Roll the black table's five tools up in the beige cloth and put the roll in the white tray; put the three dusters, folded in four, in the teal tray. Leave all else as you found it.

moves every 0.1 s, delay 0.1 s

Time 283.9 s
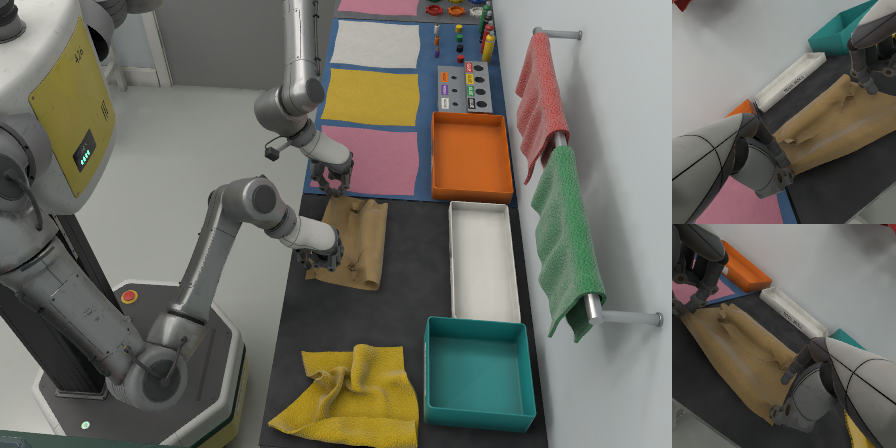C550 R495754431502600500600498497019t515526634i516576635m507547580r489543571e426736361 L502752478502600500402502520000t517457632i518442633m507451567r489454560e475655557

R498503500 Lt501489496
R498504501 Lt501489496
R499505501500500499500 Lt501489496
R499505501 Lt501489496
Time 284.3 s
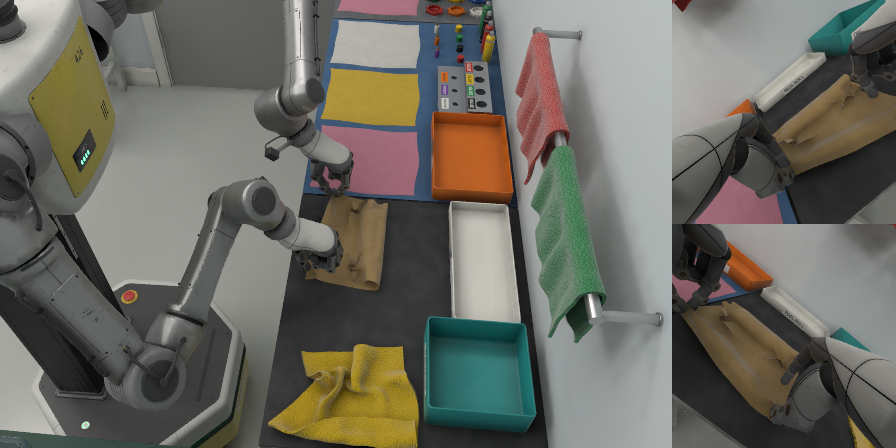C550 R495756432503600500600497496019t515526634i516576635m507547580r489543571e425736362 L502752478502600500402502520000t517457632i518442633m507451567r489454560e475655557

R498505500 Lt501489496
R498505500 Lt501489496
R499504500 Lt501489496
R500502500 Lt501489496
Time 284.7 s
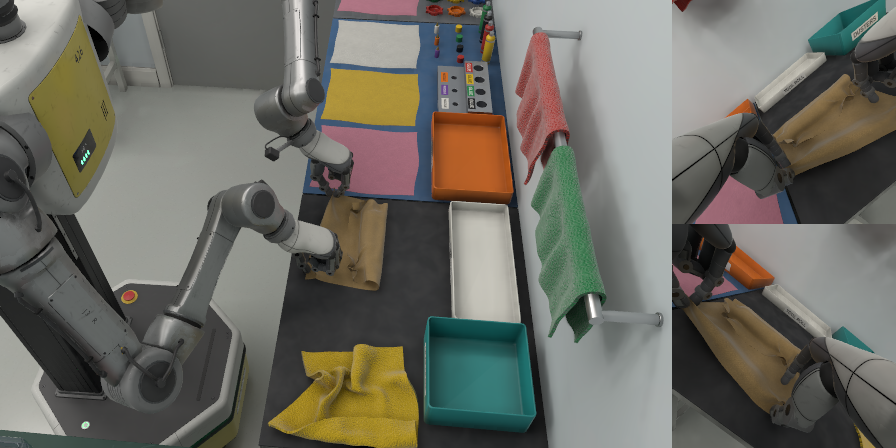C550 R495758432503600500600497497019t515526634i516576635m507547580r489543571e424737361 L502752478502600500402502520000t517457632i518442633m507451567r489454560e475655557

R499501500 Lt501489496
R499501500 Lt501489496
Rt500501500 Lt501489496
Ri500499500 Lt501489496
Lt501489496
Lt501489496
Lt501489496
Ri500499500 Lt501489496
Lt501489496
Lt501489496
Lt501489496
R500501499t500502500i500498500 Lt501489496
Rt500505499i500495499m500500498r500500498 Lt501489496
R501501500t500506499i500494499m500500496r500500497 Lt501489496
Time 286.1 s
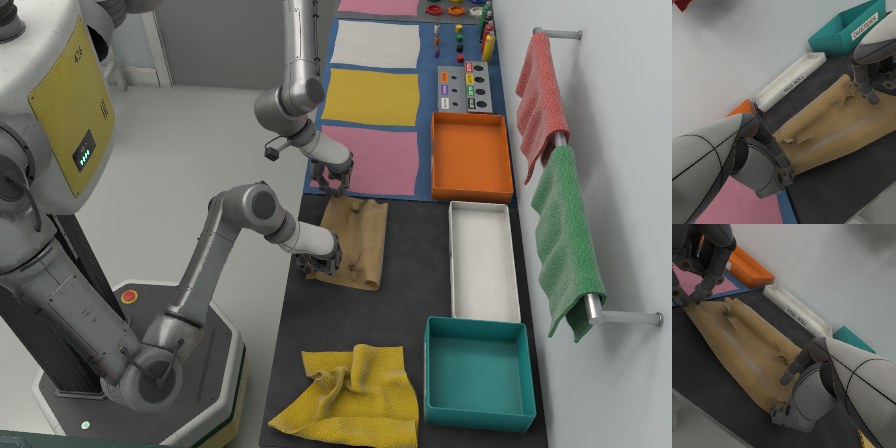C550 R495758432503600500600497497017t515526634i517573635m507547580r489543571e423737361 L502752478502600500402502520000t517457632i518442633m507451567r489454560e475655557

R501501500500500498500r500500497 Lt501489496
R501501499t500505499m500500497r500500497 Lt501489496
R501501499500500498500i500498500m500500497r500500497 Lt501489496
Rt500504500m500500497r500500497 Lt501489496
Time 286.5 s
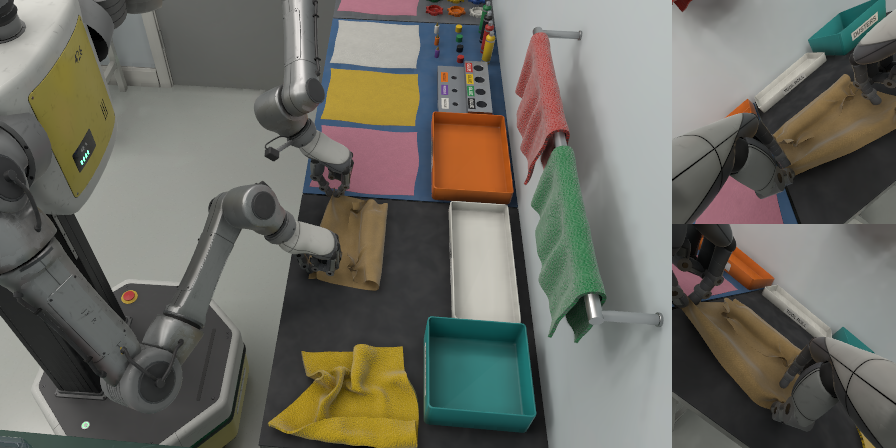C550 R496758432505600500600495497010t515531633i517569635m507547575r489544567e423737361 L502752478502600500402502519000t517457632i518442633m507451567r489454560e475655557

R501501499500500498500t500503500m500500497r500501498 Lt501489496
R501501499500501498500t500504500i500498500m500501498r500501498 Lt501489496
R501501499500501498500t500505499i500498499 Lt501489496
R500501499500500498500t500505499i500497499r500501499 Lt501489496
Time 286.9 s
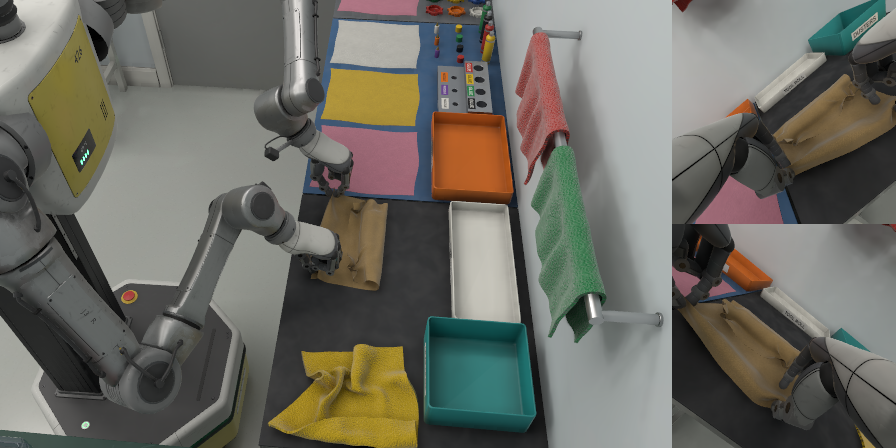C550 R496758432507600500600493496008t516533634i517567635m507548572r489545564e423737361 L502752478502600500402502520000t517457632i518442633m507451567r489454560e475655557

Rt500504499 Lt501489496
Rt500502500i500499500 Lt501489496
Lt501489496
Lt501489496
Rt500501500i500499500 Lt501489496
Rt500502500 Lt501489496
Rt500502500 Lt501489496
Rt500502500i500498500 Lt501489496
Lt501489496
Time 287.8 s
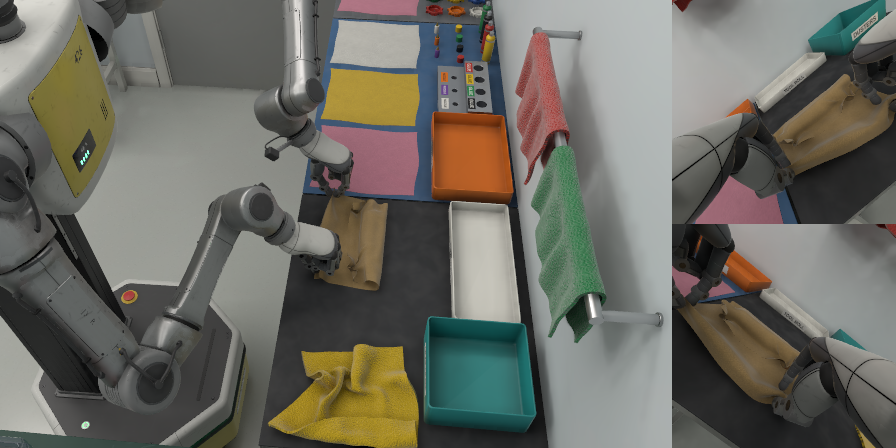C550 R496758432508600500600492496002t516537633i517564634m507548572r489545564e423737361 L502752478502600500402502519000t517457632i518442633m507451567r489454560e475655557

Rt500502500i500498500 Lt501489496
Ri500498500 Lt501489496
Rt500503500 Lt501489496
R500501500500500501500t500504499i500497499m500500499r500500499 Lt501489496
R500501500500500503500t500503499i500498500 Lt501489496
R500501500500500503500t500504499i500497500 Lt501489496
R501500499i500498500 Lt501489496
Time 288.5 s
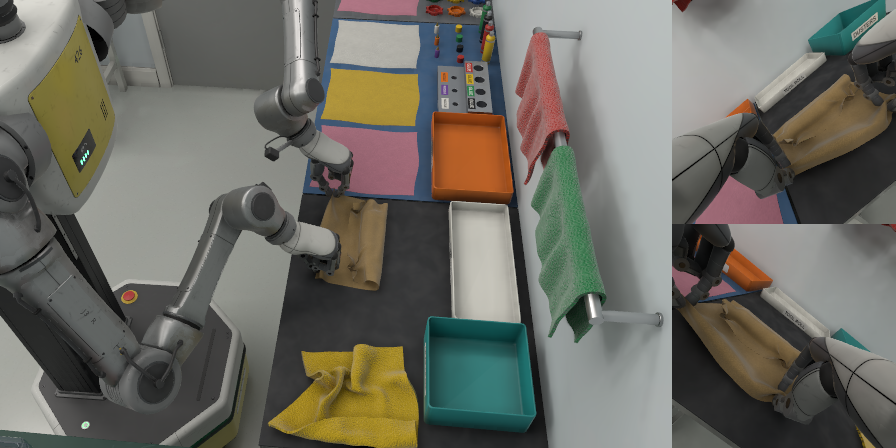C550 R496759432505600500600495496000t517540633i517561634m507548571r489545563e424737362 L502752478502600500402502519000t517457632i518442633m507451567r489454560e475655557

Rt500503499i501497499m500500499 Lt501489496
Rt500503499r500501499 Lt501489496
Lt501489496
Rt500502500 Lt501489496
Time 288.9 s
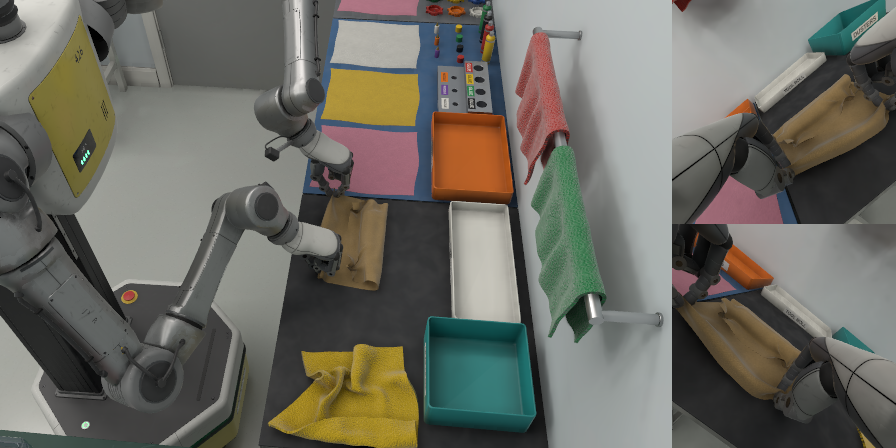C550 R497759432504600500600496496000t517543633i518559634m507548570r489546562e424737362 L502752478502600500402502520000t517457632i518442633m507451567r489454560e475655557

Rt500502500 Lt501489496
Rt500502500 Lt501489496
Rt500501500i500498500 Lt501489496
R500500500t500502500 Lt501489496
Rt500502499 Lt501489496
Rt500503499i500497499 Lt501489496
Rt500503499 Lt501489496
Rt500503499 Lt501489496
Rt500503499 Lt501489496
Rt500503499 Lt501489496
Rt500503499 Lt501489496
Rt500503499 Lt501489496
Rt500503499 Lt501489496
Rt500505499i501496499 Lt501489496
Rt501510497i502491497 Lt501489496
Rt501513495i502488495m500501499 Lt501489496
Rt501513495i502487495r499500499 Lt501489496
Rt501513495m500501498 Lt501489496
Rt501513495 Lt501489496
Rt501513496r500500499 Lt501489496
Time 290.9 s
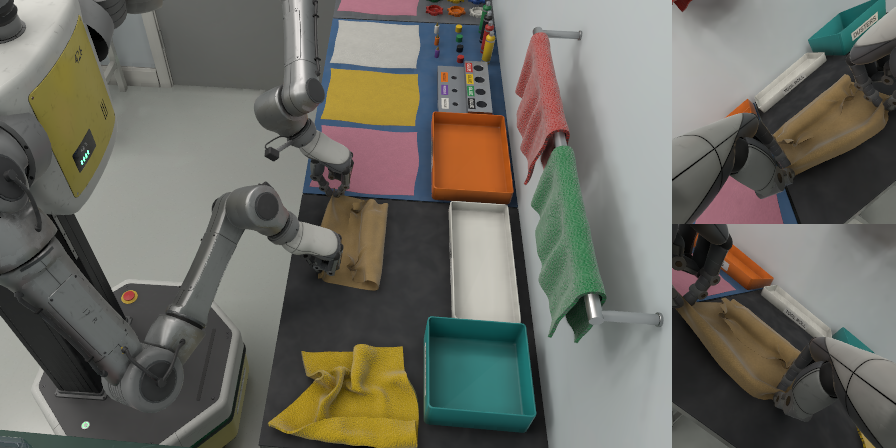C550 R497759432504600500600496496000t517543633i518558634m507549568r489546561e424737362 L502752478502600500402502520000t517457632i518442633m507451567r489454560e475655557

Rt501513496 Lt501489496
Rt501513495 Lt501489496
Rt501514495i502486495 Lt501489496
Rt501514495 Lt501489496
Rt501514495 Lt501489496
Rt501514495i502486494 Lt501489496
Rt501515495 Lt501489496
Rt501515495 Lt501489496
R499500499t501515495i501485494 Lt501489496
R500499499t501515495 Lt501489496
R500498499500500501500t501515495 Lt501489496
R499496499t501515494 Lt501489496
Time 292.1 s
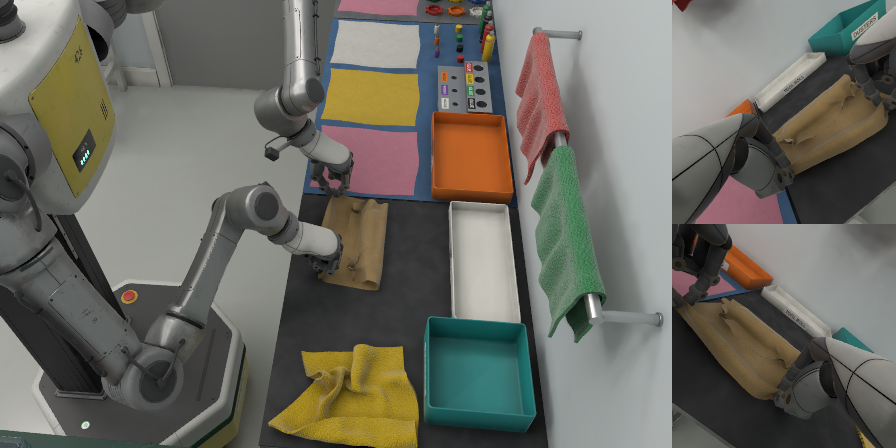C550 R497758432504600500600496496000t517543634i518559635m507549568r489546560e424736362 L502752478502600500402502519000t517457632i518442633m507451567r489454560e475655557

R499494499500500501500t501515494i503484494 Lt501489496
R500493500500500501500t501515494 Lt501489496
R500491500500500501500t501516494 Lt501489496
R500490499t501516494e508495499 Lt501489496
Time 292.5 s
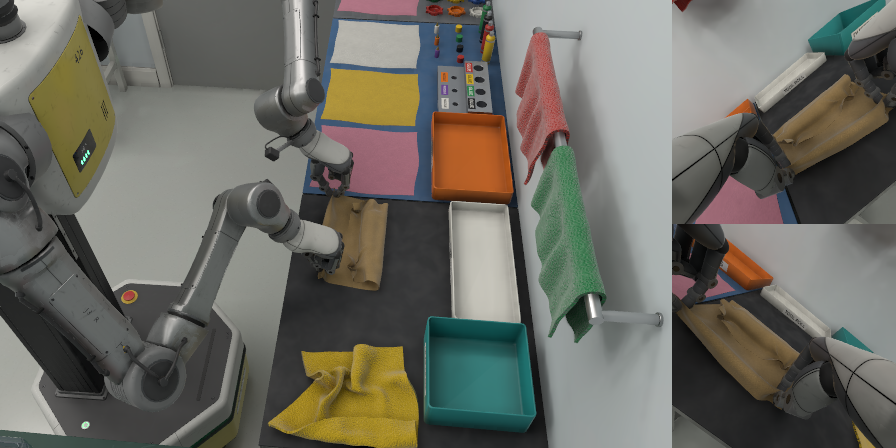C550 R497756432502600500600498496000t517543634i518558635m507549568r489546560e426736362 L502752478502600500402502520000t517457632i518442633m507451567r489454560e475655557

R500490498t501516494 Lt501489496
R501490498t501516494 Lt501489496
R500493498t501516494 Lt501489496
R500496499t501516494 Lt501489496
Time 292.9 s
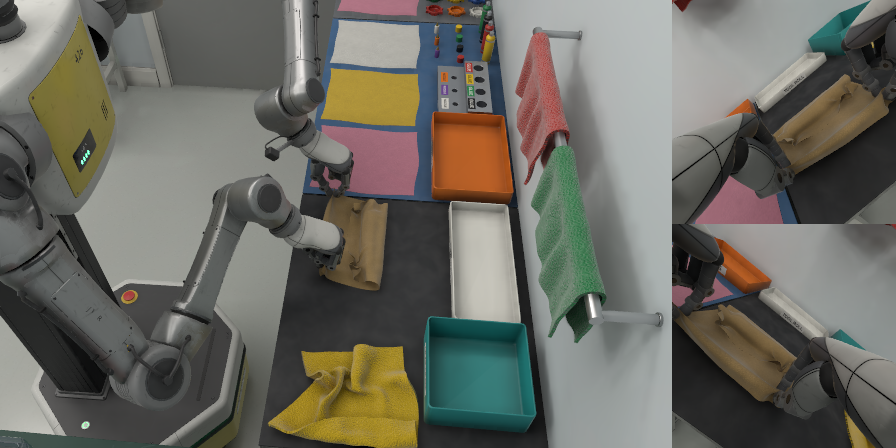C550 R498752431502600500600498496000t517543634i518558635m507549568r489546560e428734362 L502752478502600500402502519000t517457632i518442633m507451567r489454560e475655557

Rt501516494 Lt501489496
Rt501516494 Lt501489496
Rt501516494 Lt501489496
Rt501516494 Lt501489496
Rt501516494 Lt501489496
Rt501516494 Lt501489496
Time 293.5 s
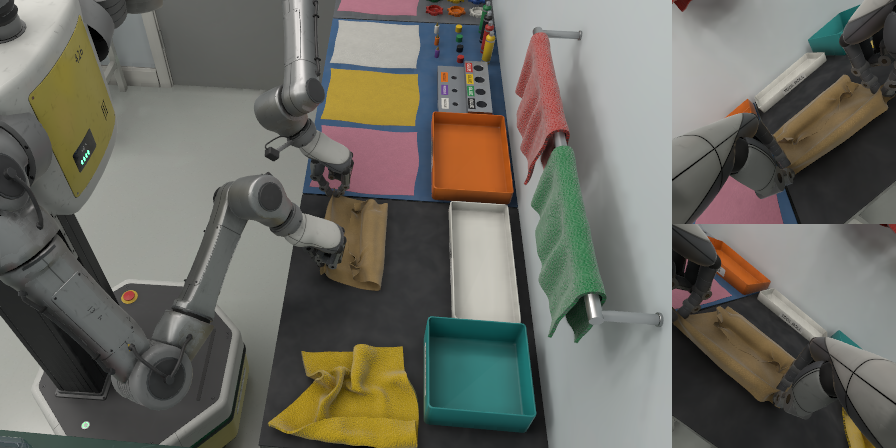C550 R498752431502600500600498496000t517543634i518558635m507549568r489546560e428734362 L502752478502600500402502520000t517457632i518442633m507451567r489454560e475655557

Rt501516494 Lt501489496
Rt501516494 Lt501489496
Rt501516494 Lt501489496
Rt501516494 Lt501489496
Rt501516494 Lt501489496
Rt501516494 Lt501489496
Rt501516494 Lt501489496
Rt501516494 Lt501489496
Rt501516494 Lt501489496
Rt501516494 Lt501489496
Rt501516494 Lt501489496
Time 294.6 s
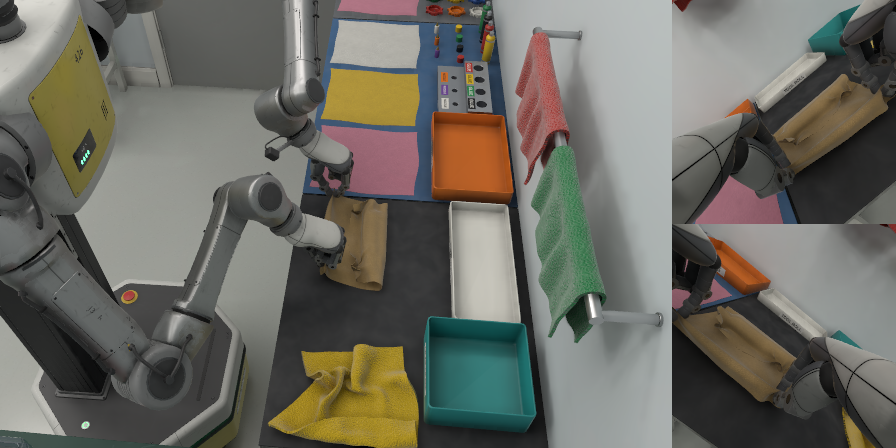C550 R498752431502600500600498496000t517543634i518558635m507549568r489546560e428734362 L502752478502600500402502520000t517457632i518442633m507451567r489454560e475655557

Rt501516494 Lt501489496
Rt501516494 Lt501489496
Rt501516494 Lt501489496
Rt501516494 Lt501489496
Rt501516494 Lt501489496
Rt501516494 Lt501489496
Rt501516494 Lt501489496
Rt501516494 Lt501489496
Rt501516494 Lt501489496
Rt501516494 Lt501489496
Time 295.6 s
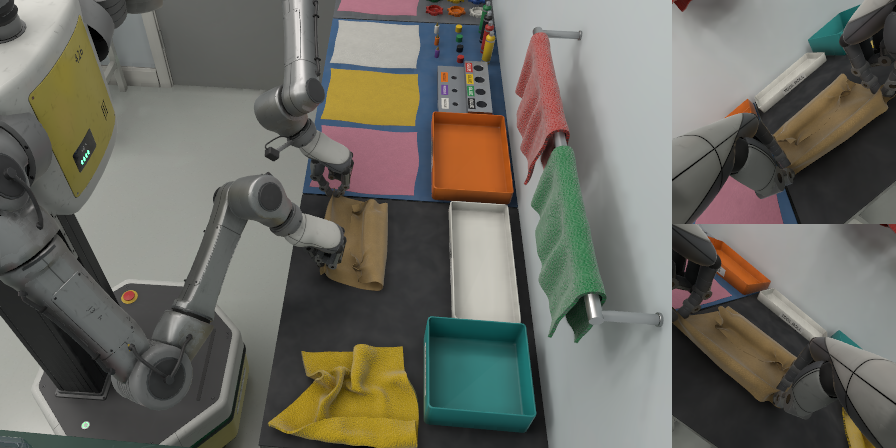C550 R498752431502600500600498496000t517543634i518558635m507549568r489546560e428734362 L502752478502600500402502520000t517457632i518442633m507451567r489454560e475655557

Rt501516494 Lt501489496
Rt501516494 Lt501489496
Rt501516494 Lt501489496
Rt501516494 Lt501489496
Rt501516494 Lt501489496
Rt501516494 Lt501489496
Rt501516494 Lt501489496
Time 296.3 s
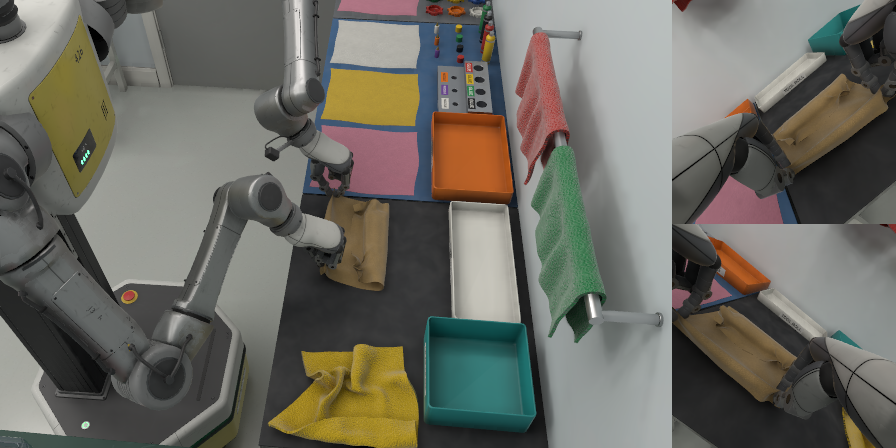C550 R498752431502600500600498496000t517543634i518558635m507549568r489546560e428734362 L502752478502600500402502520000t517457632i518442633m507451567r489454560e475655557

Rt501516494 Lt501489496
Rt501516494 Lt501489496
Rt501516494 Lt501489496
Rt501516494 Lt501489496
Rt501516494 Lt501489496
Rt501516494 Lt501489496
